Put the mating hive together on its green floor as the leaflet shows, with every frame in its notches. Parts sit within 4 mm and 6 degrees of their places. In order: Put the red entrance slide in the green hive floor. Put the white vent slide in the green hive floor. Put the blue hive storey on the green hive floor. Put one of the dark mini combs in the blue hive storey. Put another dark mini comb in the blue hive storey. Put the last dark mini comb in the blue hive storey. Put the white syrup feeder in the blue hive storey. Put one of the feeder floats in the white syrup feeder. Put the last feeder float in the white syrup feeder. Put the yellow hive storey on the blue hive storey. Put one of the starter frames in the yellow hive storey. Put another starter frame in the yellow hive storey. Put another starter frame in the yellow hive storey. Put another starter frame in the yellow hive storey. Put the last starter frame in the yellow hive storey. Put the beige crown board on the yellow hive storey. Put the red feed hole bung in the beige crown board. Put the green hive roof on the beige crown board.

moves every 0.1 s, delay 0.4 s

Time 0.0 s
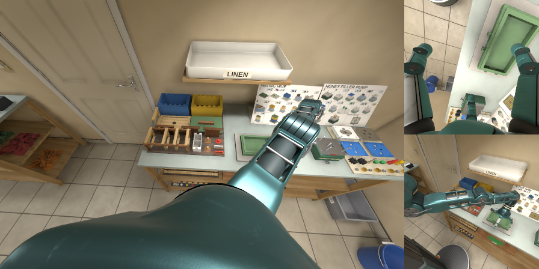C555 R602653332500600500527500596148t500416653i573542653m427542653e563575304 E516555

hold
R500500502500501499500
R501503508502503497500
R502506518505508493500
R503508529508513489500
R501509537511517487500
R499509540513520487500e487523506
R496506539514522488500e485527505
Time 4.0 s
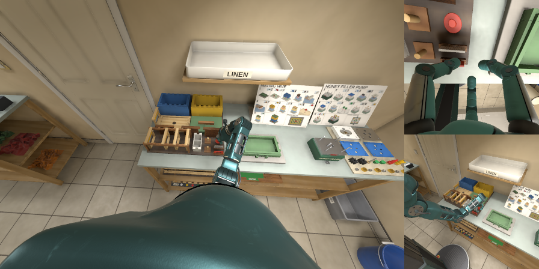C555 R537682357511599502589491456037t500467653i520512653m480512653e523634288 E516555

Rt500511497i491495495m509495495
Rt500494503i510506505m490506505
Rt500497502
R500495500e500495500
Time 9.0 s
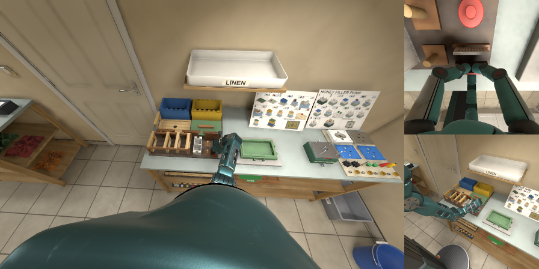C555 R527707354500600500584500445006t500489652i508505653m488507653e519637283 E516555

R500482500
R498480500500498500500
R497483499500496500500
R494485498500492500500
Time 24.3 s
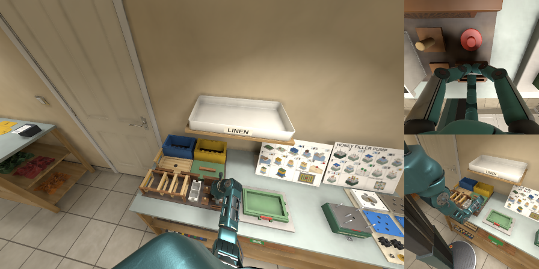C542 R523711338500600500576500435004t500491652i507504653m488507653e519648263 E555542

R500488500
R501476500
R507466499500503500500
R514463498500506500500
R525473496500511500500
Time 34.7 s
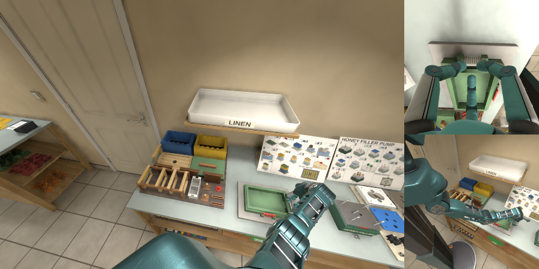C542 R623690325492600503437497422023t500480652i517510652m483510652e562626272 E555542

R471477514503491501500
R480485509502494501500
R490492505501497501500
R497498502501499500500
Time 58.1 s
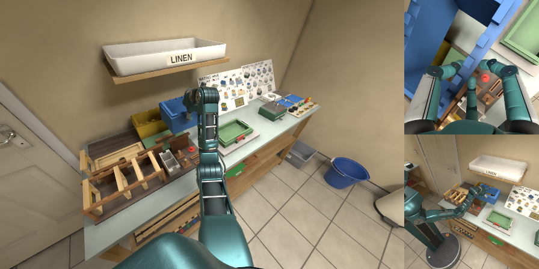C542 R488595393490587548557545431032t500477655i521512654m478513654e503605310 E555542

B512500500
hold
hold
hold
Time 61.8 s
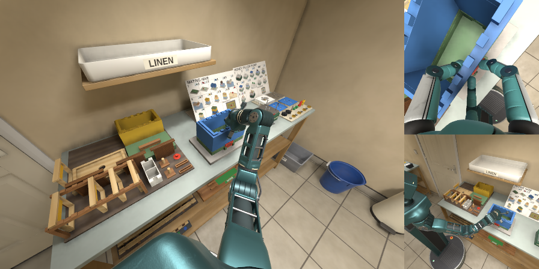C542 R537614382495590543559537429031t500477655i521512654m478512653e535616302 E555542

Rt500498499i503502499m497502499
Rt500498500i503502500m497502500
Rt500491499i506504500m493504500
Rt500489498i509505499m490506499
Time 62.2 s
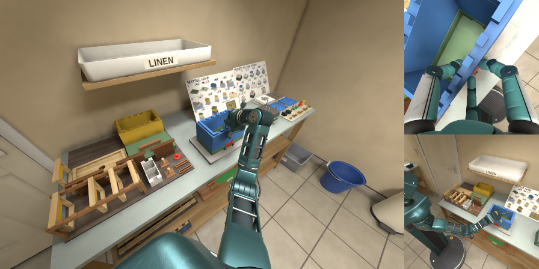C542 R537615382495590542560537428033t500475655i521512654m478513654e535616302 E555542

Rm492505499
Rm496502499
Rt500499500i502501500
R500495500t500501500m501499500
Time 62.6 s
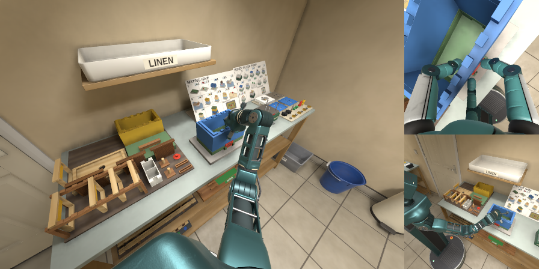C542 R537615382495590542559537428044t500470654i526515654m473515653e535617302 E555542

R500486500
R500477500
R500472500
R499469500
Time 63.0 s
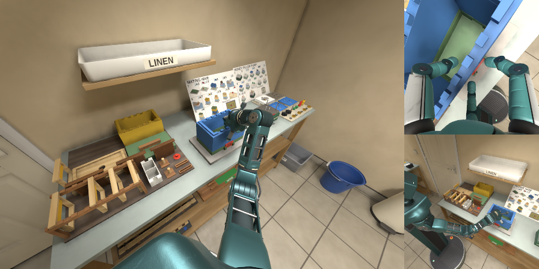C542 R537615382495590542559537428057t500463653i532518653m468519652e535617302 E555542

R498468500
R491472500500499498500
R480480499501497496500
R468490499501495494500
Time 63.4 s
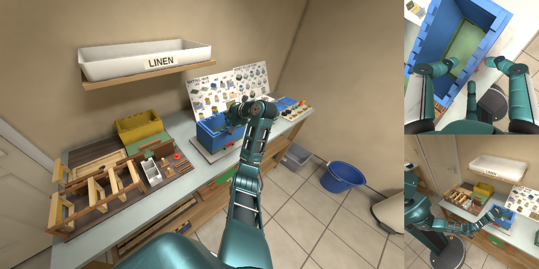C542 R537605382495590543559537428056t500464653i532518653m469518652e536611305 E555542

R459498499502493492500
R454503499502492490500
R452504498502492490500
R452504498501493490500
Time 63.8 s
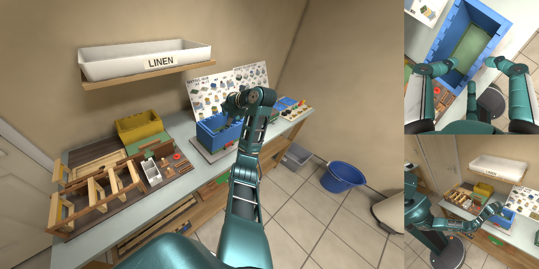C542 R531595382497590543563535431056t500464653i532518653m469518652e534604309 E555542

R454504498501493491500
R461503499501494492500
R471502499500496494500
R483501499500497497500
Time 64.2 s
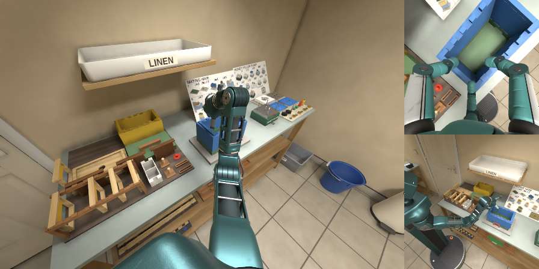C542 R512596381505589546575527439056t500464653i532518653m469518652e521606311 E555542

hold
R500500500
hold
hold
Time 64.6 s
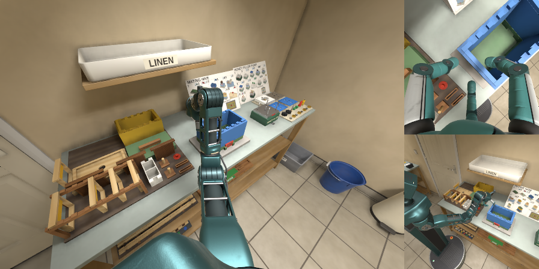C542 R497597381511588547581519445056t500464653i532518653m469518652e508607311 E555542

hold
R500500500
B500500506
B500500516
B500500529
R498500500 B500500540
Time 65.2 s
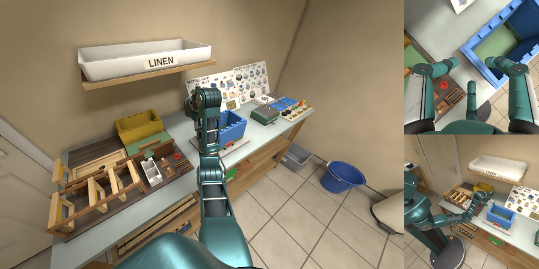C542 R496597381511587547582519446056t500464653i532518653m469518652e507607311 E555542

B500500551
R498500500 B500500560
B500500567
B500500573
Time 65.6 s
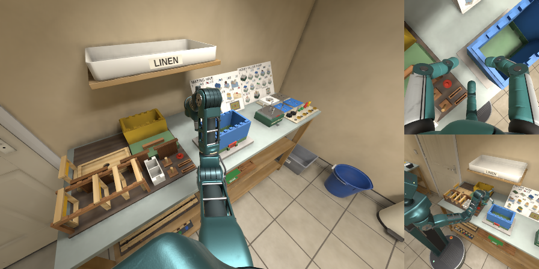C542 R496597381510587547582520446056t500464653i532518653m469518652e506607311 E555542

B500500577
B500500579
B500500580
B500500578
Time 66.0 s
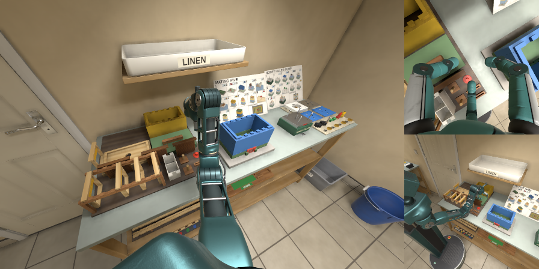C542 R496597381510587547582519446056t500464653i532518653m469518652e506607311 E555542

B500500576
B500500570
B500500564
B500500555
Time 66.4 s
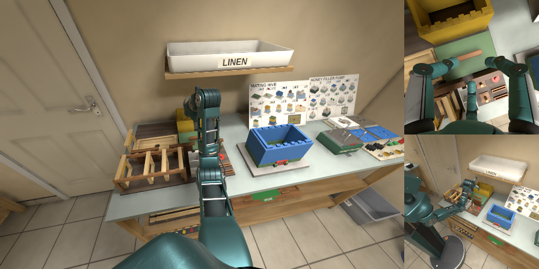C542 R496597381511587547582519446056t500464653i532518653m469518652e506607311 E555542

B500500546
B500500534
B500500523
R502500500 B500500511
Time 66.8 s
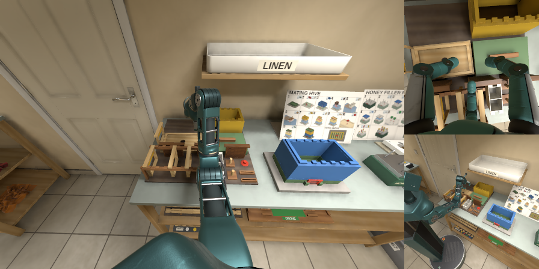C542 R496597381511587547582519446056t500464653i532518653m469518652e506607311 E555542

hold
R502500499
hold
hold
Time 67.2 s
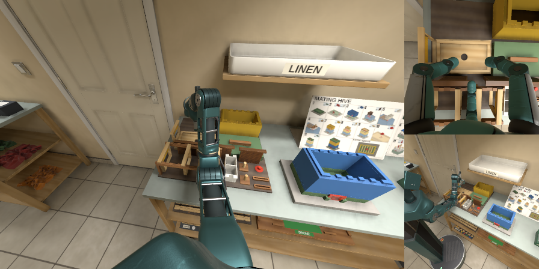C542 R496597381511587547582519446056t500464653i532518653m469518652e506607311 E555542

hold
R500499500
R500496500e500496500
R500491500e500491500
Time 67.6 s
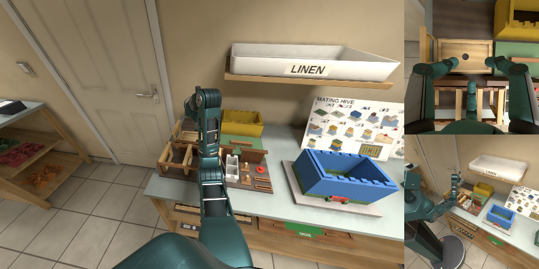C542 R496597381511587547582519446056t500464653i532518653m469518652e507607311 E555542

R500485500e500486500
R500480500e500481500
R500476499e500477501
R500473499e500475502
R500478500e500478501
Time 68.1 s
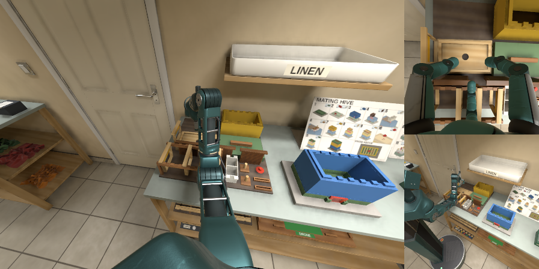C542 R496597381511587547582519446056t500464653i532518653m469518652e507607311 E555542

R500481500e500480500
R500481500e500481499
R500479500e500479500
R500478500e500479500
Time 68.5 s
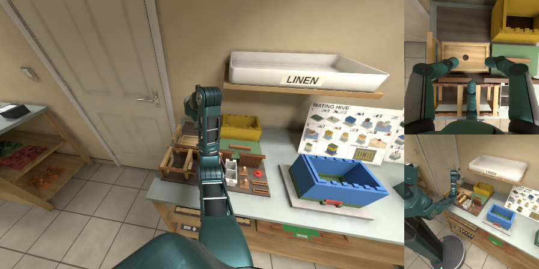C542 R496595381511587548582519446056t500464653i532518653m469518652e507606312 E555542

R500479500e500480500
R500481500e500481499
R500479500e500479500
R501479499e500479500
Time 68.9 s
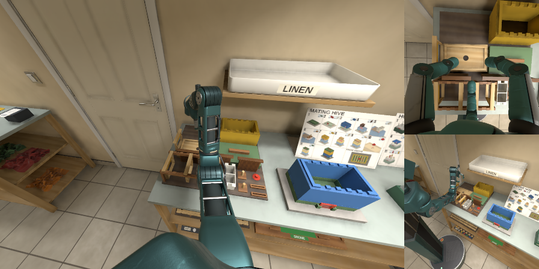C542 R496595381511587547582519446056t500464653i532518653m469518652e507606312 E555542

R500480499e500480500
R500480500e500480500
R500480500e500480500
R500480500e500480500
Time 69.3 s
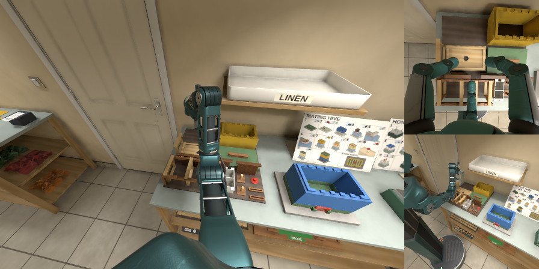C542 R496595381511587547582519446056t500464653i532518653m469518652e507606312 E555542

R500481500e500481499
R500479500e500479500
R500480500e500480500
R500483500e500483499
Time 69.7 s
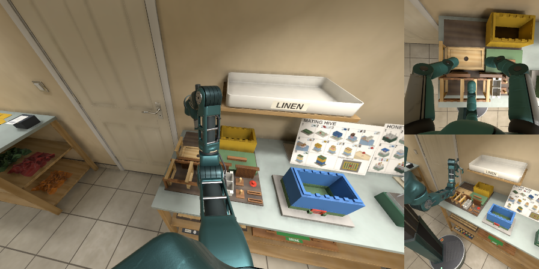C542 R496595381511587547582519446056t500464653i532518653m469518652e507606312 E555542

R500489500e500488497
hold
hold
R501499500
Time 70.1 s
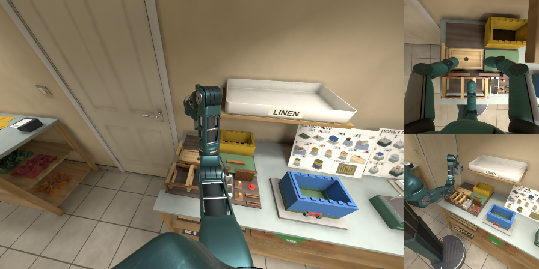C542 R496595381511587547582519446056t500464653i532518653m469518652e507606312 E555542

hold
hold
R500489500t500499499m499501500
R499479501500499499500t500493499i505503499m494503500
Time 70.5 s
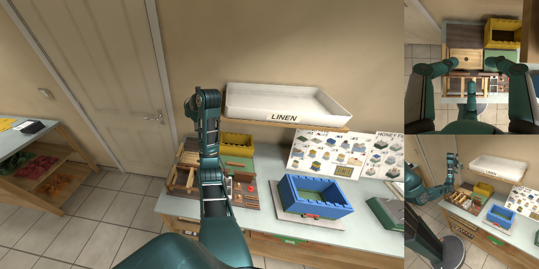C542 R496597381511587547582519446056t500464653i532518653m469518652e507608311 E555542

R496479507498495498500t500488500i510506500m489506500
R493489513495491497500t500484500i515508500m486508500
R491506519494488495500t500482500i516509500m484509500
R490521522494486494500t500482500i517510500m484510500
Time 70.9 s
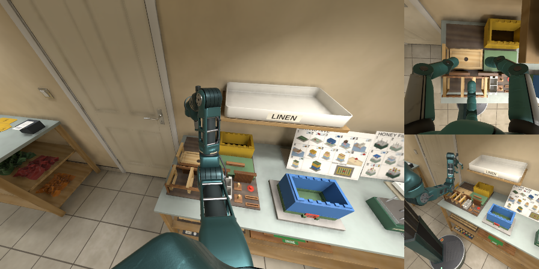C542 R496597381511587547582519446056t500464653i532518653m469518652e507606312 E555542

R489529522493485495500t500482500i517510500m483510500
R489530520493484495500t500482500i517510500m483510500
R490529515494484496500t500484500i516509499m484509499
R491530509494484496500t500488500i512507499m487507499
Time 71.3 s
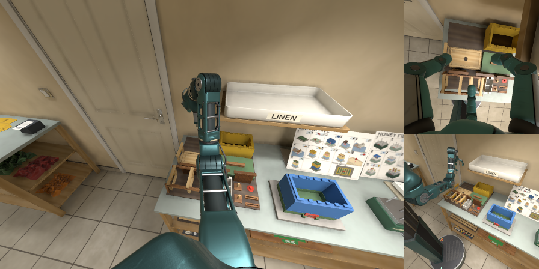C542 R494591386510590543588512455088t500447652i545526653m455526653e506597316 E555542

R492529504494484496500t500491500
R492530498494484496500t500494500m496502500
R493530492494484497500t500498500
R494530487494483497500
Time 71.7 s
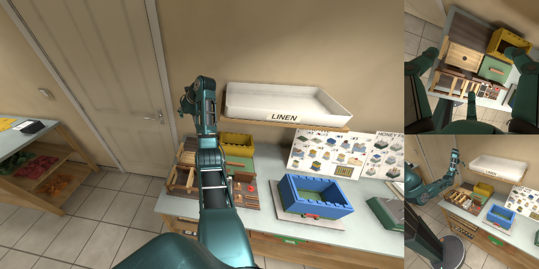C542 R489604394508593536597501476134t500425653i566538653m435538653e505592317 E555542

R495530481493483497500
R496531478493484497500
R496535478494484498500
R496540479495486499500
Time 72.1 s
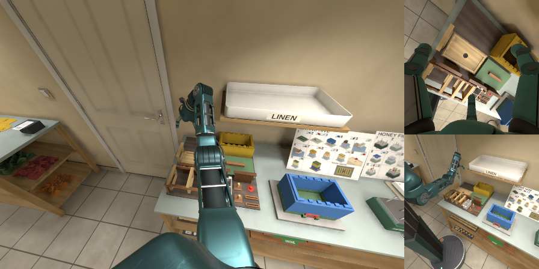C542 R486617393506596529600494499148t500415653i573542652m427542652e505591317 E555542

R497545485496490499500
R498547491497493499500
R499542495
R500535498
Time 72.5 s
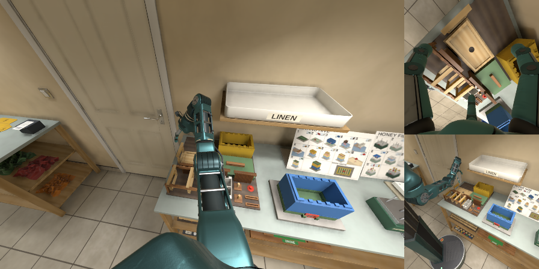C542 R484631385504598521597491525148t500416653i573542652m427542652e504597315 E555542

R500529500500500500500
R500526499
R500522500
R501519500
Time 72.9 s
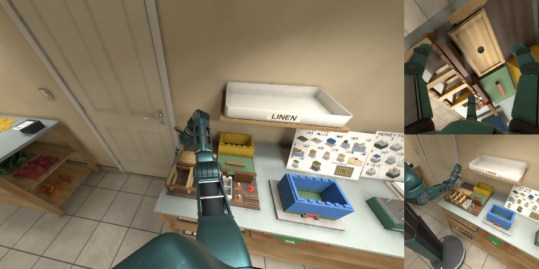C542 R483648380503598517593491536148t500416653i573542652m427542652e504605312 E555542

R501511500
hold
R500500500
hold
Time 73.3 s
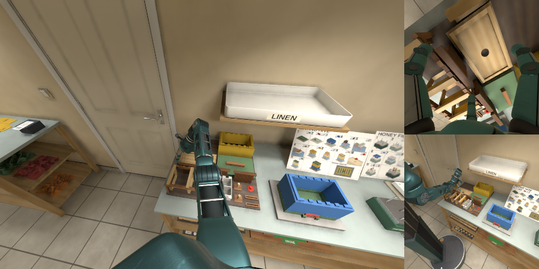C542 R482662380503598517593491536148t500416653i573542652m427542652e504608311 E555542

Rt500497499i503501499m498501499
hold
hold
hold
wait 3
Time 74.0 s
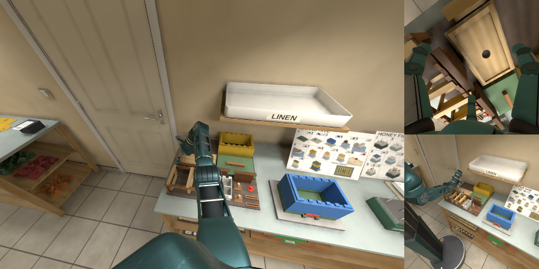C542 R483665380503598517593491536148t500414652i575543651m425543652e504608310 E555542

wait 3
R500503500
R499507501
R499511501
R500513501
R500509500
R500503500
R500500500
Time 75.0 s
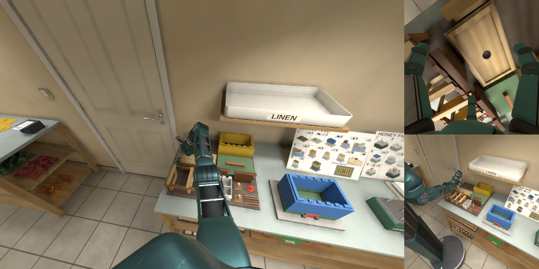C542 R482667380503598517593491536148t500413652i575543651m425543651e504608311 E555542

hold
Rt500503500m503498500
hold
Rt500503500m503498501
Rt500503501m503498501
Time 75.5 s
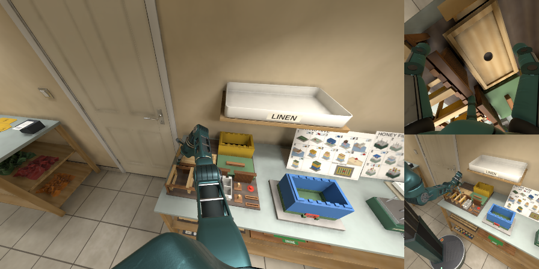C542 R482670380503598517593491536148t500413652i575543651m425543651e504607311 E555542

Rt500503501m502499501
Rt500503501
Rt500502500m503498501
Rt500501500m504497501
Rm505497502
Rm506497502
Rt500502501
Rt500503501
hold
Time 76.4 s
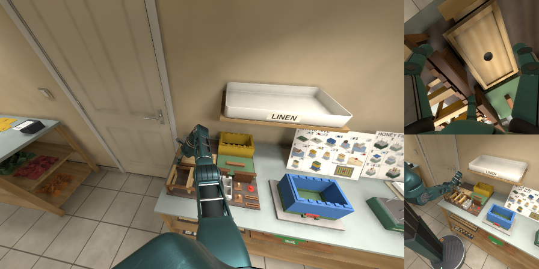C542 R482670380503598517593491536148t500417652i575543651m430541652e504607311 E555542

R500499500
R500494501
R500488501
R500482501
R501481500
R501483501
R501487501
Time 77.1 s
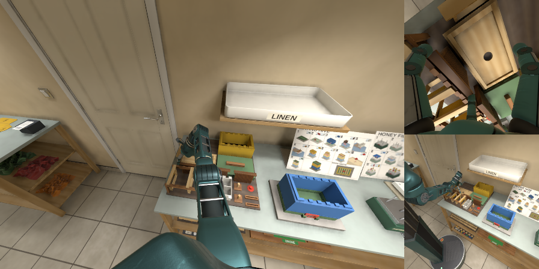C542 R482669380503598517593491536148t500417652i575543651m431540653e504607311 E555542

R500493501
R500498500
hold
hold
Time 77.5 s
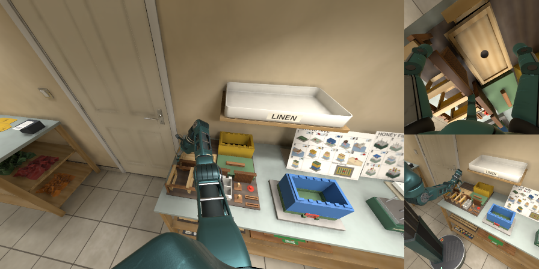C542 R483662381503598517593491536148t500417652i575543651m431540653e504606311 E555542

R500489500500502500500
R500477501500504500500
R500464503500508500500
R501458503499511500500
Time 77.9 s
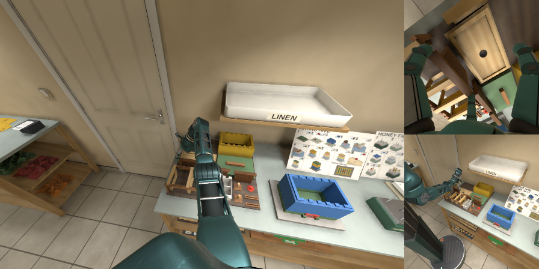C542 R483660381503598517593491536148t500417652i575543651m431540653e504606312 E555542

R506462499500514500500
R511473492500517500500
R516484488499519500500
R520490486499519501500
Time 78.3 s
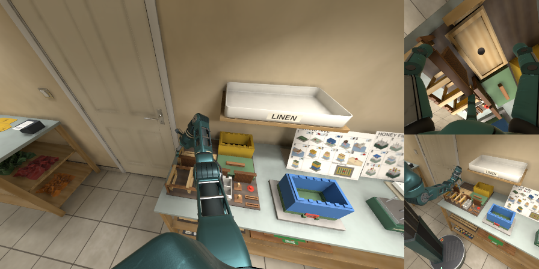C542 R483651381504598517595491530148t500417652i575543651m431540653e504605312 E555542

R522496485499518501500
R524500484499518500500
R524501484499518500500
R524501485499518500500
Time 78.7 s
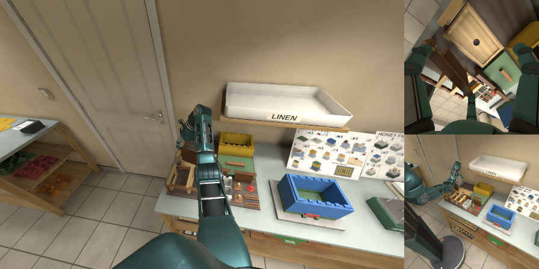C542 R487639379507599515599491506148t500417652i575543651m431540653e505607311 E555542

R525501485499518500500
R525502485500519500500
R525502485500519500500
R525501485500518499500
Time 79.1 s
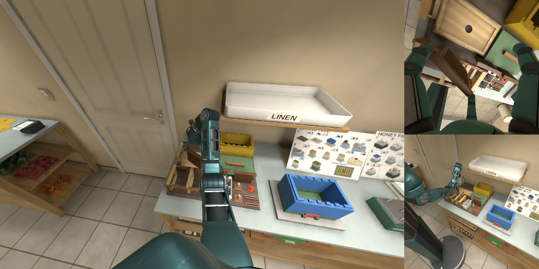C542 R497638373510599512598492480148t500417652i575543651m431540653e509615307 E555542

R524501485500518499500
R524501484500518499500
R524501484500518499500
R526501485500518499500
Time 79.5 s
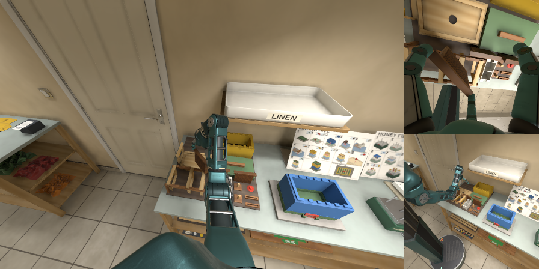C542 R508639366512599509588493454148t500417652i575543651m431540653e514622302 E555542

R535501488499516499500
R545501491499513499500
R552501493500511500500
R554501493500511500500
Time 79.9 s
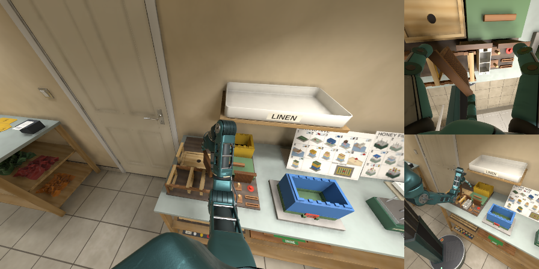C542 R518639360515599505573492432148t500417652i575543651m431540653e517626297 E555542

R554500493500511499500
R553500493500511499500
R552500493500511500500
R552500492500511500500
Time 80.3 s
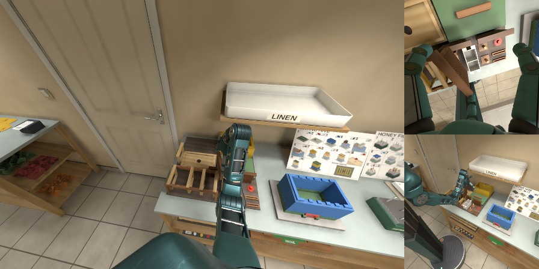C542 R536639355517599501557492418148t500417652i575543651m431540653e526628295 E555542

R551496488500508499500
R549490484500505499500
R548486481500503499500
R547485480500503500500
